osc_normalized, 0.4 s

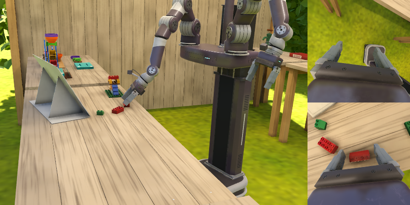R 525 -164 32, 62 -28 -73, -41 -91 0, 87. L 262 496 244, 37 -13 -92, -10 -99 10, 94. Base. Camera 1378 1326 543, -55 -78 -29, -82 57 3

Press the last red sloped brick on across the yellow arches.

[0.001, 0.000, -0.026, -0.004, 0.005, -0.003, -0.86, -0.002, 0.001, 0.000, 0.000, 0.000, 0.000, -1.00, 0.000, 0.000, 0.000]
